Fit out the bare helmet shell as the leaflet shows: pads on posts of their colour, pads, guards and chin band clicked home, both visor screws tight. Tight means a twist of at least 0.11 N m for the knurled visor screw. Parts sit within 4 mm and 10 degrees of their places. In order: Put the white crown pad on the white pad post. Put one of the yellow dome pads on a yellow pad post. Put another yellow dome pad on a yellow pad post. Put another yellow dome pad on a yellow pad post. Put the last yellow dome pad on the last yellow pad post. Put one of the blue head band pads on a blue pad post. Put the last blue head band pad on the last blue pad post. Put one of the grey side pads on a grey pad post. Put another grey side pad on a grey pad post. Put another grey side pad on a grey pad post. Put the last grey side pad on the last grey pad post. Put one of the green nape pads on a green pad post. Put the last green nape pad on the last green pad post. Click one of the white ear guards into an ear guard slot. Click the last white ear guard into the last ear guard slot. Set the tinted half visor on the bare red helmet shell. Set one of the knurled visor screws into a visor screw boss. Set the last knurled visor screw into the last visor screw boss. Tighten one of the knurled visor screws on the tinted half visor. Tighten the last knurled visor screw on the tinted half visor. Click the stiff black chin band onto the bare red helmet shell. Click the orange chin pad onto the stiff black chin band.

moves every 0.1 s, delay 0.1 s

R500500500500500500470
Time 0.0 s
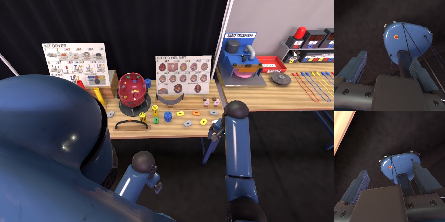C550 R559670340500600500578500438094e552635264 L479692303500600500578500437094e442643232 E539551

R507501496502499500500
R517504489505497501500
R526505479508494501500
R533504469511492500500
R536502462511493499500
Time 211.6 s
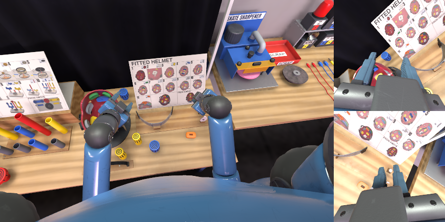C561 R532658351488577563563456565018e551652246 L454643342509550586569559458055e441651221 E492561

B492473500
B495481500
B497489500
hold
hold
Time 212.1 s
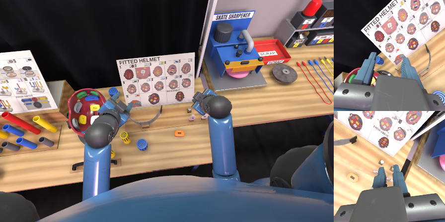C561 R531658351488576563563457565018e550652246 L454643342509550586569559458055e440651221 E492561

hold
hold
hold
hold
B500500500 E505499
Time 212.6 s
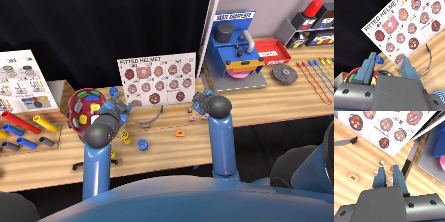C561 R532658351488577563563456565018e551652245 L454643341509550586569559458055e441651221 E492561

E526494
E554487
E577482
E579482
E559486
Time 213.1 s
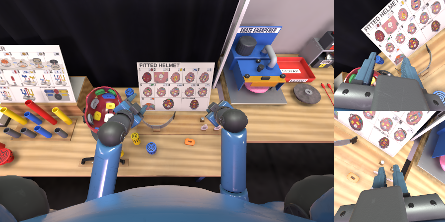C559 R553658342500577564573456552018e553653235 L475644347525550583560559446055e440652230 E503559

hold
hold
hold
hold
hold
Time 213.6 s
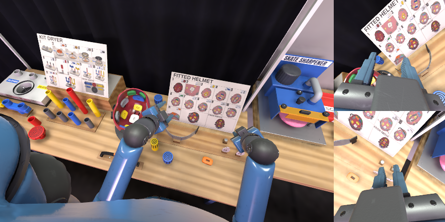C556 R574659328513577563582456536018e552654223 L499645349541550576548559435055e441653242 E514556

hold
R505512502495495500500 L511509502497502501463
R511526504490489501500 L524520504494505501500
R518535505486484503500 L537527503491507501500
R524539503484479505500 L545530499489508501500
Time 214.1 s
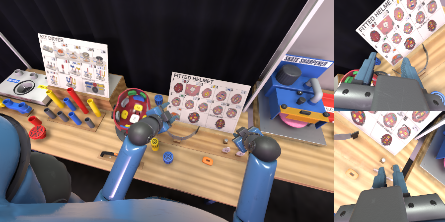C556 R577665329508581558579460546018e553654227 L504649350544554572545556431055e443654246 E514556

R528541498484476506500 L550531495487508502500
R530542493484475506500 L552532491485509504500
R528540490485475505500 L551532488484509506500
R524535490487476504500 L549532486484509507500
R518528491490479504500 L548533484484509509500
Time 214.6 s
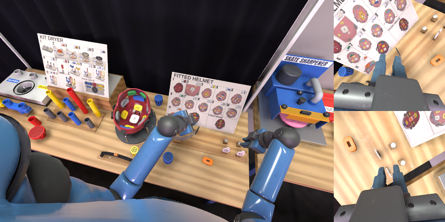C556 R591688327478594528552487584018e562653245 L531667346549572549530538413018e453654262 E514556

R513523493493482504500 L547533483485510511500
R508520496496488503500 L547532482485512512500
R504517498498493501500 L546531481485514513500
R502510498 L544529481487516511500
R500503499500499500500 L541527482489517508500
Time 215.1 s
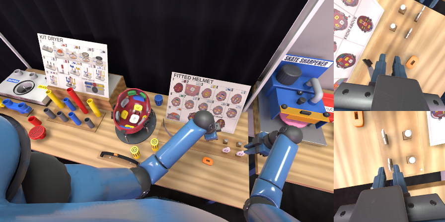C556 R598701324467594509526500597018e570649254 L558685337538591515504515401018e475648278 E514556

L534525485492516504500
L527522489494514500500
L518519493497510498500
R500499500 L510516497499506498500
L504510499
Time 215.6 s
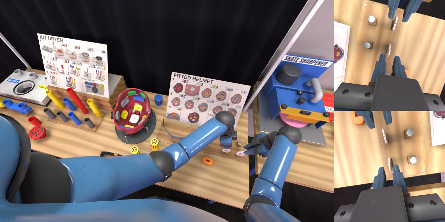C556 R598702324467594509525500597018e570649254 L575699329532595493477500403018e492638287 E514556

L501502500500500499500
hold
hold
hold
hold
R499500500
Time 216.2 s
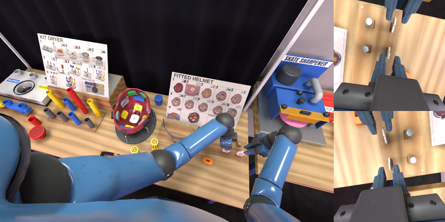C556 R598701324467594509525500597018e571649254 L577701329533594492475500403018e492637288 E514556

L499499501
hold
R500499500 L500500500
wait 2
R497507501 L503506499
R495513501 L505513498
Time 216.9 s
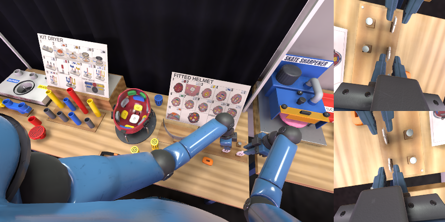C556 R598701324467594509525500597018e571649254 L576701329533594492475500403018e492637288 E514556

R494516501500499499500 L506516498499500499500
R495516502 L506515498
R496513501 L505512498
R497508501499500500500 L504509498
R498504500 L502504499
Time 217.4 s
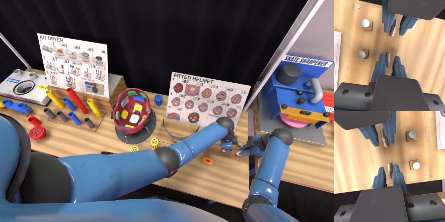C556 R595709324467594508524500597018e569650254 L579709328534594491475500403018e496634289 E514556

R499501500
hold
hold
R500499500501500500482 L500500500500500500482
hold
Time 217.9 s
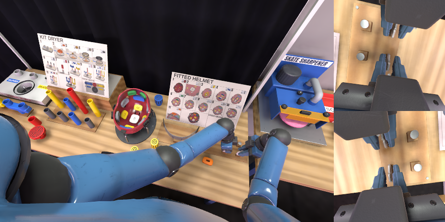C556 R595710325467594507524501597018e569650254 L580710328534594491475500403018e497633290 E514556

hold
hold
hold
hold
L499498499
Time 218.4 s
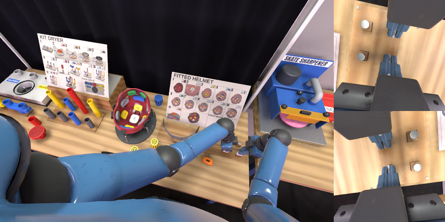C556 R595710325467594508524500597003e569650254 L580710328534594491475500403003e497633290 E514556

L499489499
R500499499 L497479500499499500500
R500490499 L484473503495492500500
R497480501 L469473507491484499500
R485476506498504498500 L457474512490481498500
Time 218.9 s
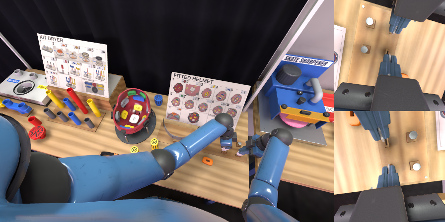C556 R594708325467594508524500597003e569650254 L575701329535593490483495402003e492637288 E514556

R470476511497509497500 L449476515491481499500
R459478515496512496500 L446478516493482500500
R452480517496515495500 L446479517495482500500
R450482517497517495500 L445481518497483501500
R450482517498518494500 L445482518498484501500
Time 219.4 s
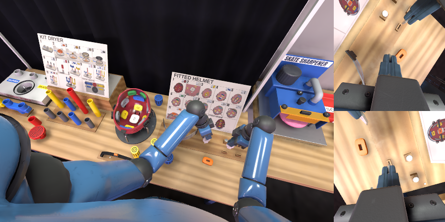C556 R575696332477597508544503590003e563651253 L548688338540591491518482403003e474647284 E514556

R450483517499520494500 L445483519500485501500
R449484517501521494500 L444484520501485501500
R449484518503522494500 L444484521502484501500
R450483519504522495500 L444485521503484502500
R450484519506522496500 L443487522504484502500
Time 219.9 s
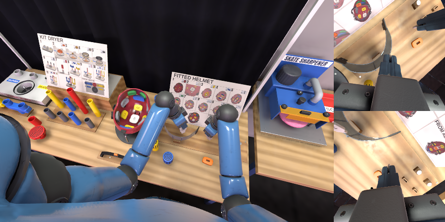C556 R547686342494599515575495566003e553651255 L517679348540592504545484412003e461651279 E514556

R449485519507523497500 L443488523504484501500
R449485520509522499500 L444489524505484501500
R449485520511522500500 L443490524505484502500
R448486520511521501500 L442490524506484502500
R448486520512520503500 L442491524506484502500
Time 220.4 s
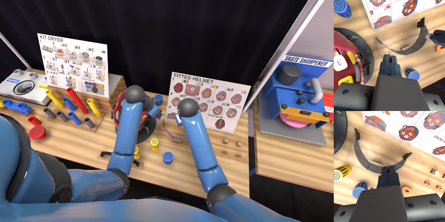C556 R518678353507595531595484527003e542648263 L486673361534591523569492429003e453652276 E514556

R447487520513520505500 L441493524506484502500
R447488520513519507500 L441493524507484502500
R449490519512516508500 L441494522507484502500
R453494517512514508500 L441496521507485502500
R460499515510512508500 L443498520507486501500
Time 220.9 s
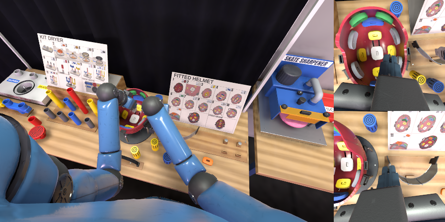C556 R489672364512587549599492489003e527641270 L454669373522588542588501452003e448652277 E514556

R468503512508509508500 L446499517507486501500
R478507509505506507500 L453501514506487501500
R487510505503504505500 L462503511505490500500
R495507502 L473506508504493500500
L483508505503495501500
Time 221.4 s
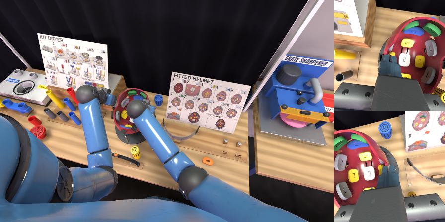C556 R475675369510582556597506475003e519636273 L428670381512583555596505472003e443652278 E514556

L492506502
L497502500
hold
hold
R501502500501501500500 L501501500501499499500
R502504500 L502502500503499499500
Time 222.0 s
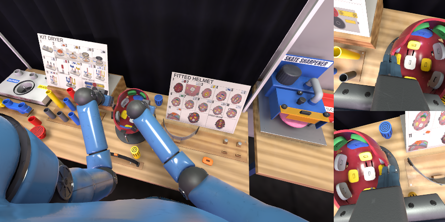C556 R475675369509582556597506476003e519636273 L425672382509582557597506475003e442652277 E514556

R501503499 L502503500
R500502499 L501503500
R500503499 L500503500
R500504500 L499503499
R499502499499500501500 L499502498499500500500
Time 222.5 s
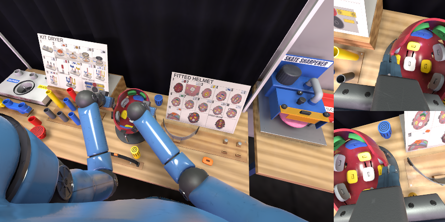C556 R476677369510582557597506475003e519636273 L425674382509580559597506476003e443652275 E514556

R499501497497500501500 L499502497497499501500
R500501500493500502500 L500502500492499502500
R501503504488500503500 L501504504487499503500
R502504507485499503500 L502506506485499503500
R502505507486499503500 L502506506486499503500
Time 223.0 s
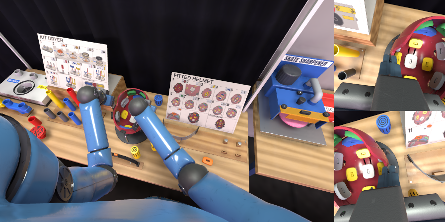C556 R476678370507587548596507474003e519633277 L425675383506586550597506477003e442651281 E514556

R501504504491500502500 L501506504491500502500
R501502501 L501503501
L501499499500500500500
R500499499 L500498499
hold
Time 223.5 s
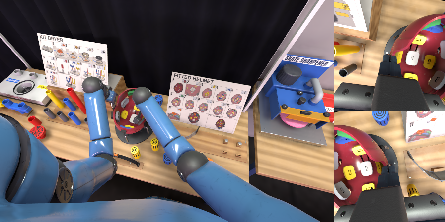C556 R476680371504593536596506474003e518628283 L426677384503592538597506477003e441648288 E514556

L500500500
L500501500
R500503500 L500503500
R500505500 L500505499
R500508500501500500500 L500507499
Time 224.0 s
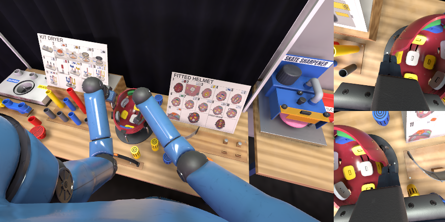C556 R476681372504593536596506474003e518628283 L426677385503592538597506477003e441648288 E514556

R501511501 L500510500
hold
R501510501500500500500
R501506500 L501505499
R501502500 L501501499
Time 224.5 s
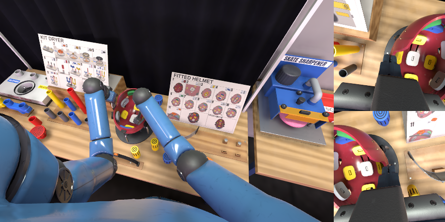C556 R476681373503593537596507474003e518628285 L425678386503592539597507477003e441649289 E514556

R501499499 L501498498
R501496499 L501495498
R501495499 L501495498
hold
hold
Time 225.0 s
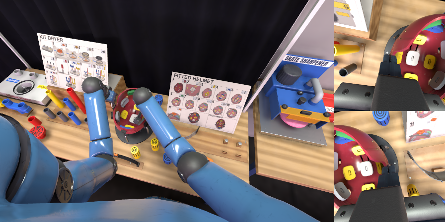C556 R477680371503593536596507474003e518628283 L426677384503592538597506477003e442649288 E514556

L500498499
hold
hold
hold
R501500501498500501500 L501499500498500501500
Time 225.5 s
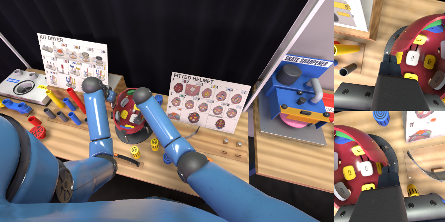C556 R476680371503593536596507474003e518628283 L426677384503592539597506477003e442649288 E514556

R502501502496500502500 L502499502496499502500
R502502503497500502500 L502500503496499502500
R501504502498500501500 L501503502497500501500
R500503500
R500501499500500500500
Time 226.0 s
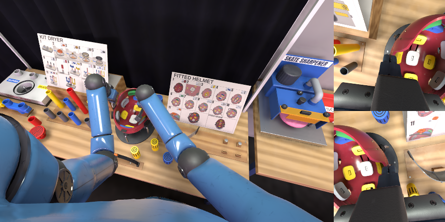C556 R477681372501595532596508474003e518626286 L426677385500594534597508477003e442647291 E514556

hold
hold
hold
hold
R500501500500500500515 L500500500500500500515
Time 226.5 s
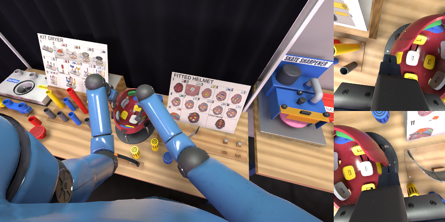C556 R477681372501595532596508475003e519626286 L426677385500594534597508478003e442647291 E514556

hold
hold
hold
hold
hold
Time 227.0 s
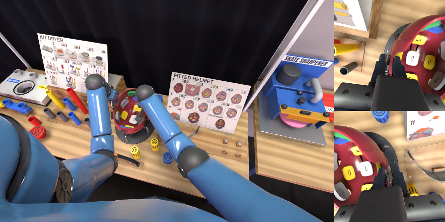C556 R477682372501595531596508475018e519626286 L426677385500594534597508478018e442647291 E514556

R500494498 L500494497
R500485495 L500485494
R506479495500502501500 L508477495499500500500
R516477499501506502500 L521473500498500499500
R530485504501510501500 L536476505498500498500
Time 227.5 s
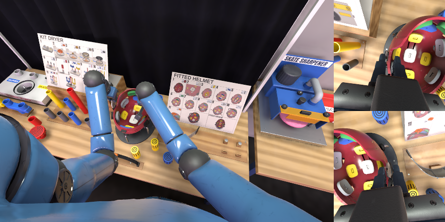C556 R479675371500595532596509472018e520628285 L429670384501594533597507478018e442647292 E514556

R546499506501512498500 L550483508497500498500
R555512504500511496500 L558490507496499498500
R556518500499508495500 L560496503497498499500
R554520495498507494500 L559501498498497500500
R553521490497506493500 L558507492499495500500
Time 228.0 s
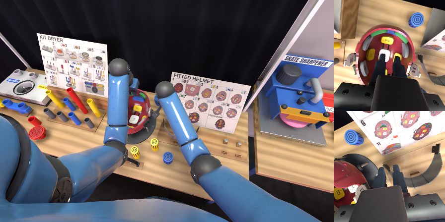C556 R505678372511594531589504455018e529634282 L458664386502596528598504479018e450644298 E514556

R551524486497505493500 L555514488500494501500
R548526483498505495500 L551522485501492501500
R544527481499505497500 L544531482503491500500
R538528480500505498500 L536540480504490500500
R529528482501505500500 L527545481504489499500
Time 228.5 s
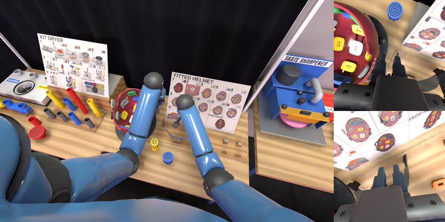C556 R532692364522594526584495446018e540642273 L486676378497595530600505494018e461646292 E514556

R520526485502505502500 L518547482503490498500
R513523489502504503500 L510545485503492497500
R508519494502503503500 L505540489502493497500
R504513498 L502532493501495497500
L501525497501497498500
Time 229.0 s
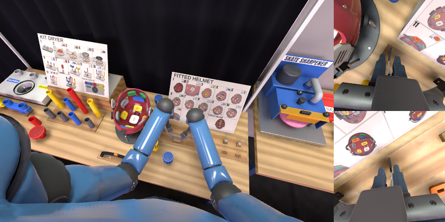C556 R541705358521594527580500440018e546647264 L493700371494594534599502511018e461651280 E514556

R500501500 L501516499500498499500
L500506500
hold
hold
L500499500
hold
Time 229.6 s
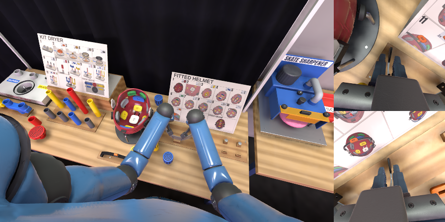C556 R541706358521594527580500440018e546648264 L494706370495594534599500514018e460651279 E514556

R500501501 L500501501
R502508502 L500508503
R504515504501500500500 L501515505500501500500
R505516504 L501516505
R504512503500499500500 L500512503
R502506502 L500506501
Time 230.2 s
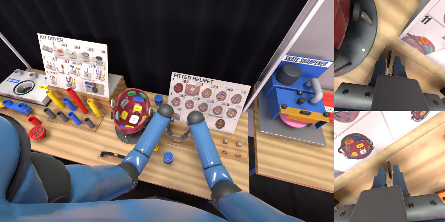C556 R542711359521594528580500440018e546647265 L494711372495594534599500513018e461650281 E514556

hold
R500500499 L500499500
hold
hold
L500500500
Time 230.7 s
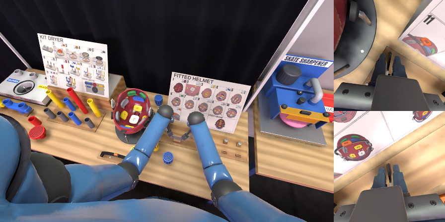C556 R543713360520594528581500441018e546647266 L494713372495594534599500513018e461650281 E514556

R500500500500500500482 L500500500500500500482
hold
hold
hold
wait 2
R499494499 L500494499
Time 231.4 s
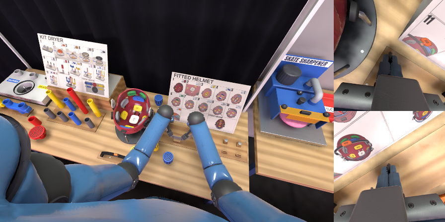C556 R543713360520594528581500441006e546647266 L494713372495594534599500513006e461650281 E514556

R499485498 L499485498
R497475494 L497475494
R494466489 L495466488
R490460485500500501500 L491460484
R486458482 L486458482
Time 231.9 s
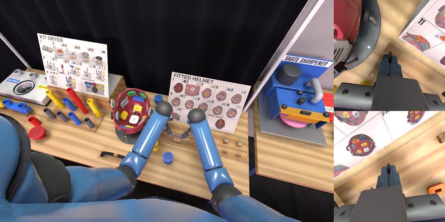C556 R541700356520594528581500441006e546648262 L492700369495594534599500513006e459651278 E514556

R481459481 L481459481
R476462482 L476461482500499501500
R469466486499500501500 L469464485
R463471491499499502500 L463469489
R457476496 L458475495499500502500
